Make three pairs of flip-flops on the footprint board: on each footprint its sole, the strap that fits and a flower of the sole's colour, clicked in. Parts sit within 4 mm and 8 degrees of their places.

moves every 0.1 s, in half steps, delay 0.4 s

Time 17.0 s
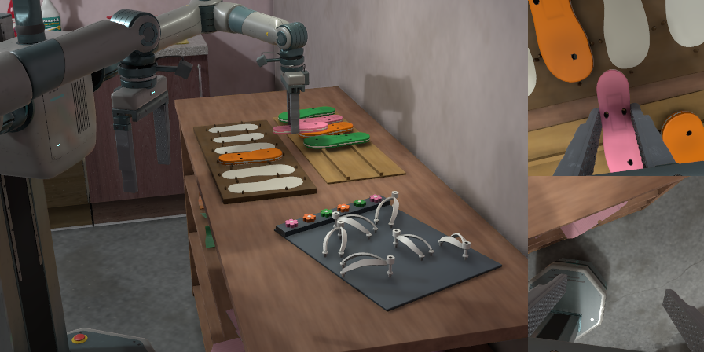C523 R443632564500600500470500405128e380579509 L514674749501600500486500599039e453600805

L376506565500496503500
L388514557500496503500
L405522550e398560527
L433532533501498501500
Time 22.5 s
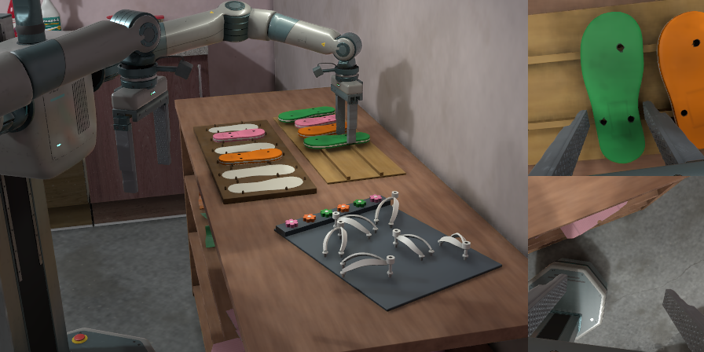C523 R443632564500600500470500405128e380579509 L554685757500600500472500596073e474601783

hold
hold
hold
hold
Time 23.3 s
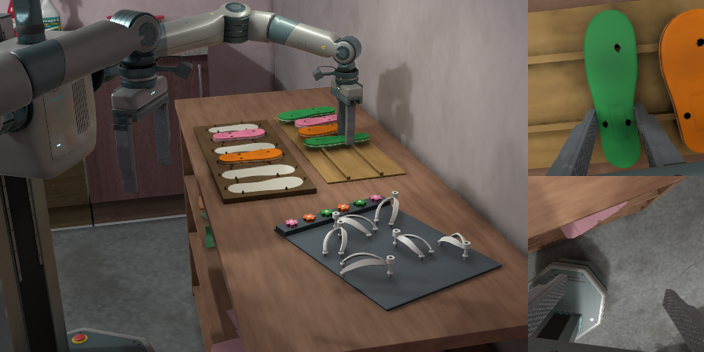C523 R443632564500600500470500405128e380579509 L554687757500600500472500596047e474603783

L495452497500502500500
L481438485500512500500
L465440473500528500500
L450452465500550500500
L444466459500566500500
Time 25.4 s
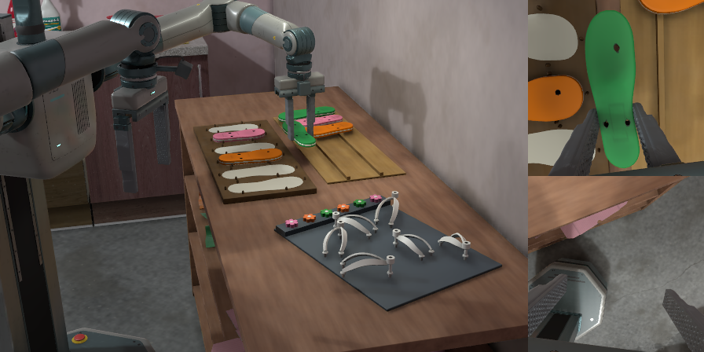C523 R443632564500600500470500405128e380579509 L519674730501600500597499524045e464597795

L439498455500582500500
L439498455499582501500e511494488
L439498455499580501500e514490482
L439498455500580500500
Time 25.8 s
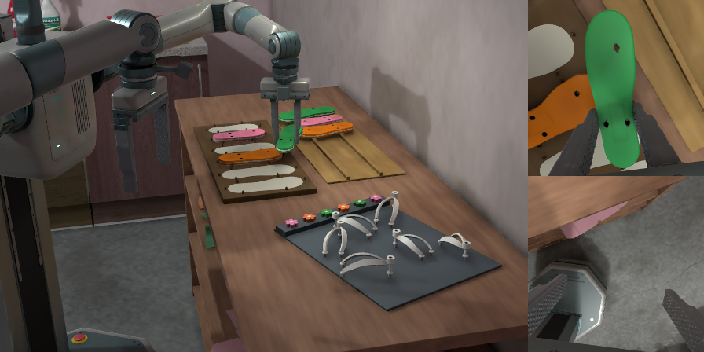C523 R443632564500600500470500405128e380580509 L509674722500600500597500477045e464597794

L439502455500580500500
L439506455500580500500
L439514455499574501500
L441520458500566500500e525500467
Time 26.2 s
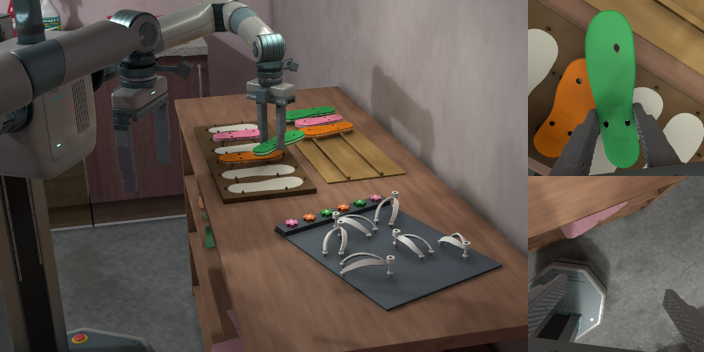C523 R443632564500600500470500405128e380579509 L499674715500600500576500435045e466596793

L455530468501544501500
L470532478500524500500
L485524489
hold
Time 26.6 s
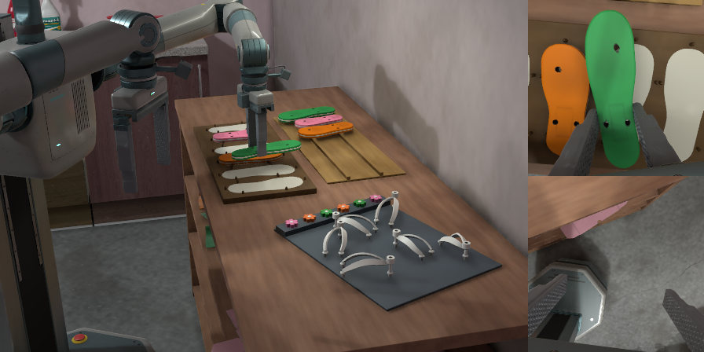C523 R443632564500600500470500405128e380579509 L489676707501600500539500408045e469596789

hold
hold
hold
L497508500
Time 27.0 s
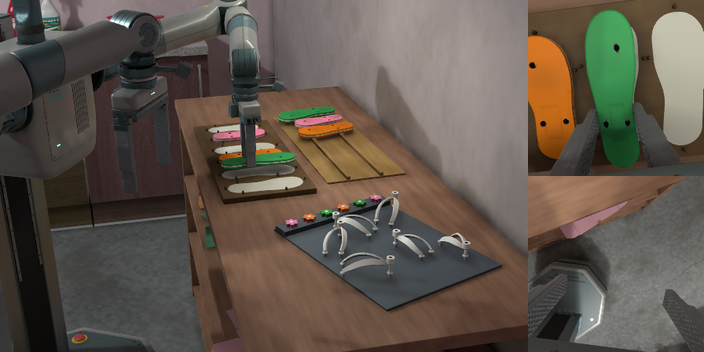C523 R443632564500600500470500405128e380579509 L485681703500600500525500403045e472597786

L497516500
L499522501
L499522501
L499520501
L497516500500500500526
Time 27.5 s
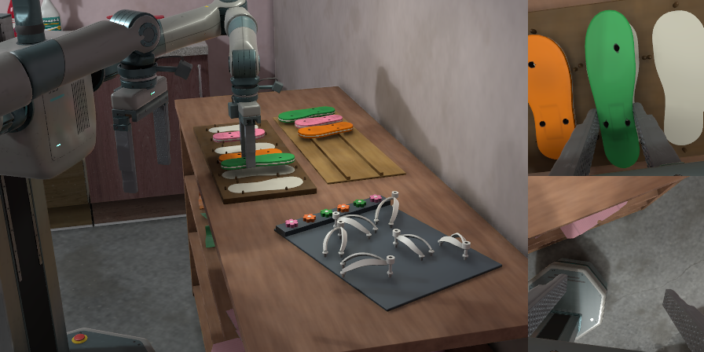C523 R443632564500600500470500405128e380579509 L485682703500600500525500403045e472598786

L500510500
hold
hold
L497498500
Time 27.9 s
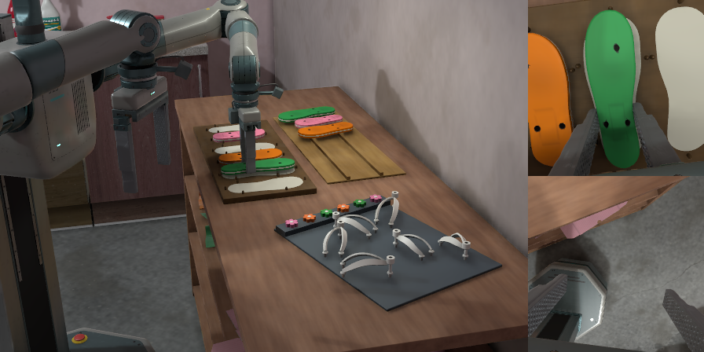C523 R443632564500600500470500405128e380579509 L485686703500600500525500403045e472600785

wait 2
L499476501
L503452506
L517436525500498500500
L536436546e468476534
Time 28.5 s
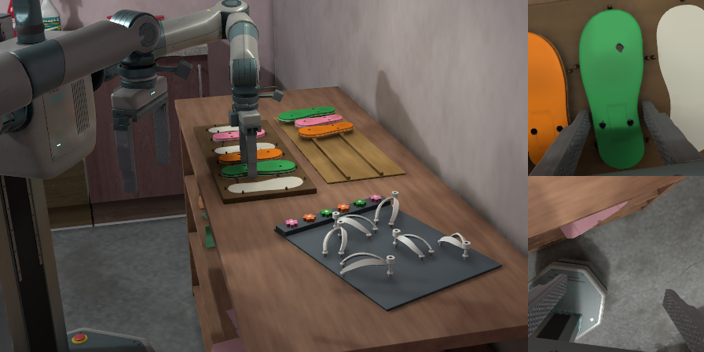C523 R443632564500600500470500405128e380579509 L485687703500600500525500403071e473600785

L558448574500494500500e456488550
L573464593500492500497e452500554
L582480607500492500500e452512554
L587490610501492499500e458514546
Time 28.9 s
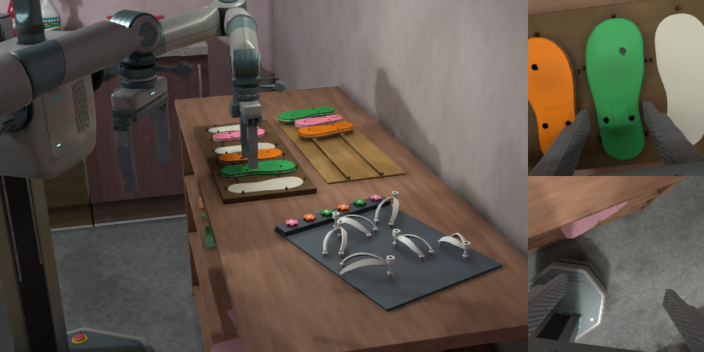C523 R443632564500600500470500405128e380579509 L485681704500600500525500403071e471598787

L589496611501492499500e465516536
L589498611501492499500e473512527
L587500613501492499500
L587500613501492499500
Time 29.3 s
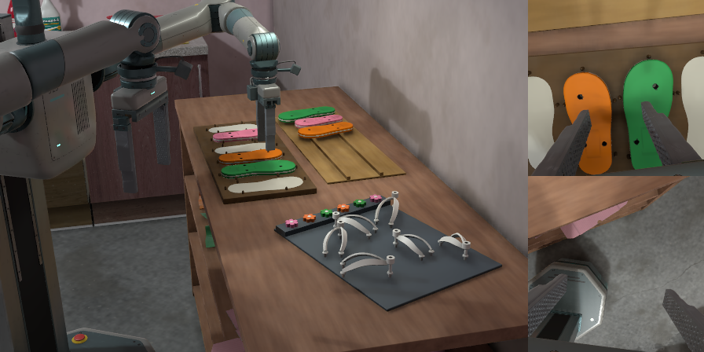C523 R443632564500600500470500405128e380579509 L498674720500600499529499404068e463597796

L589500611501490499500
L589498611501490499500
L589498611503490497500
L589498611503492497500e516498485
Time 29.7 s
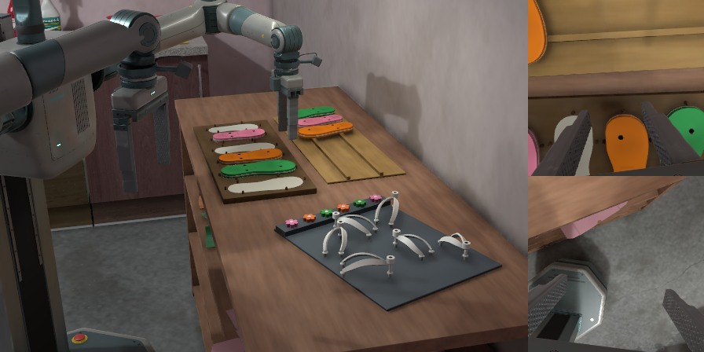C523 R443632564500600500470500405128e380579509 L513674739499600499533499406068e457600802

L586500608503492497500
L585500604503492497500
L574504592
L564506577501496499500
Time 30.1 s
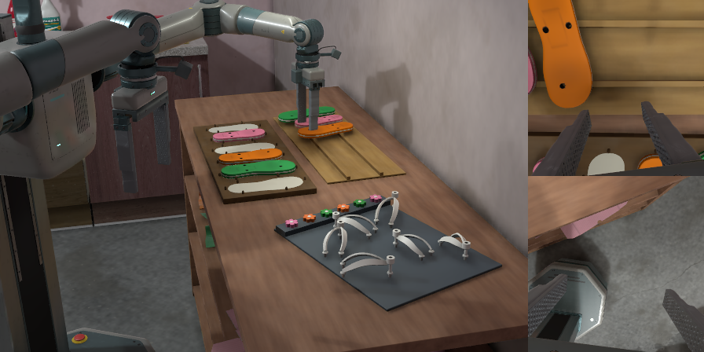C523 R443632564500600500470500405128e380579509 L528674758499600499538499408068e456602803

L546514555
L529518536
L515514516
hold
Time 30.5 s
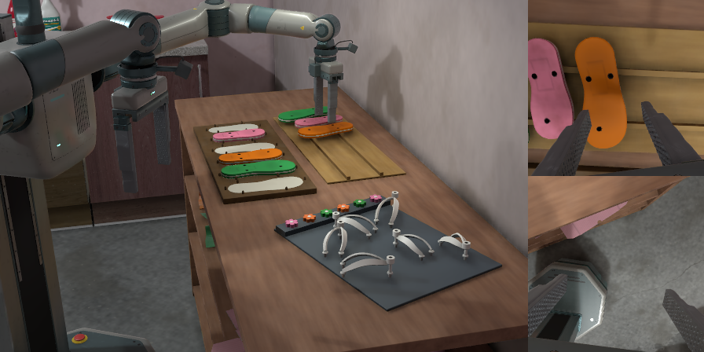C523 R443632564500600500470500405128e380579509 L542675776499600499542499409068e460602800

hold
hold
hold
hold
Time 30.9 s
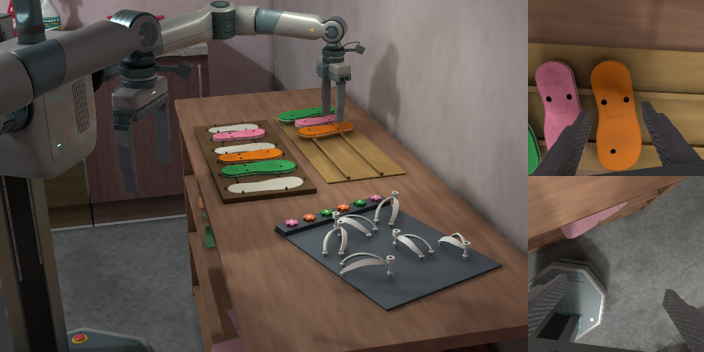C523 R443632564500600500470500405128e380579509 L547677782499600499543500410068e463603796

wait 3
L497510497501498499500
L497522497
L497536500
L497540500
L497536500
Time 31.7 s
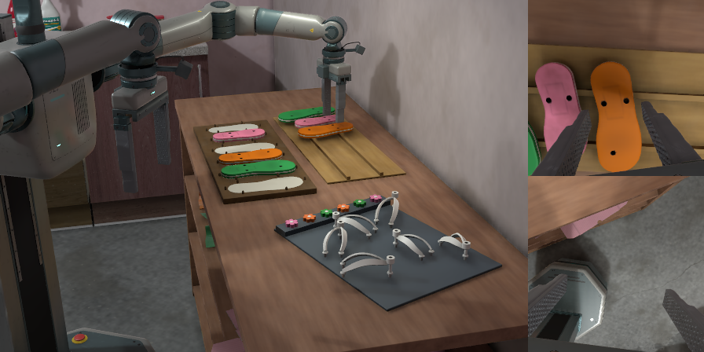C523 R443632564500600500470500405128e380579509 L547678782500600500543500410068e463603796

L499528499
hold
hold
hold
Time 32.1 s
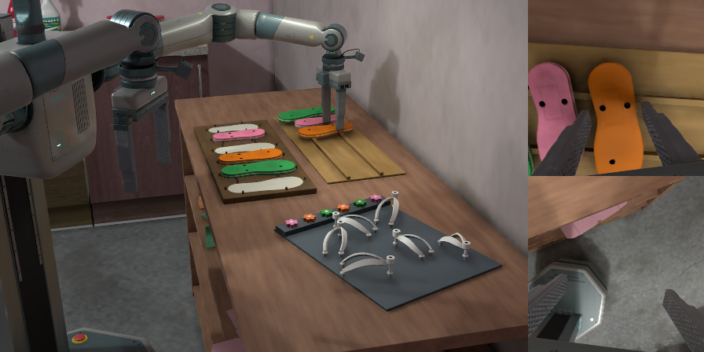C523 R443632564500600500470500405128e380579509 L547684782500600500543500410068e463605796

L496498498500500500471
hold
hold
L497498500
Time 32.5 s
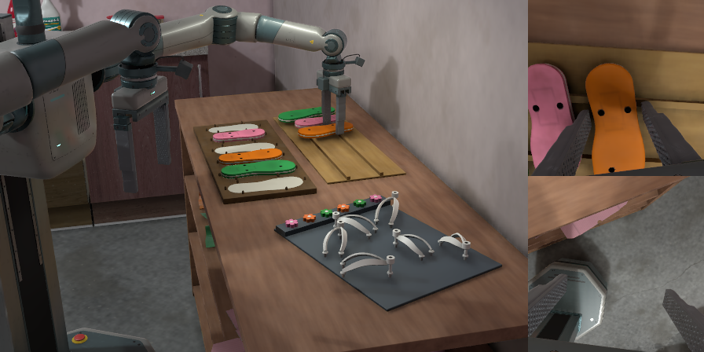C523 R443632564500600500470500405128e380579509 L547687782500600500543500410068e464606796

hold
hold
hold
L497476500
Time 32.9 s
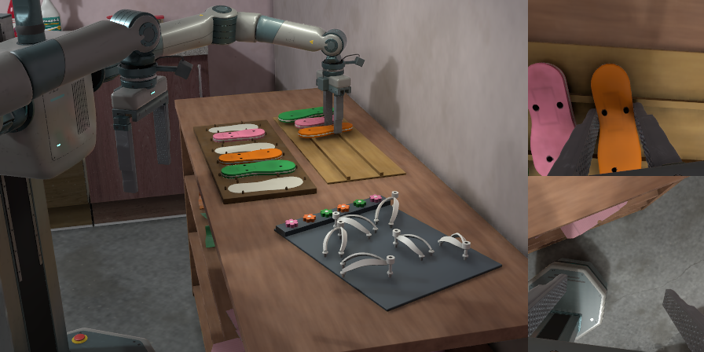C523 R443632564500600500470500405128e380579509 L547687782500600500543500410044e464606796

L493454498500498500500e497478500
L478438490500486500500
L461438484500470500500
L446452476500450500500
L439466474499434501500
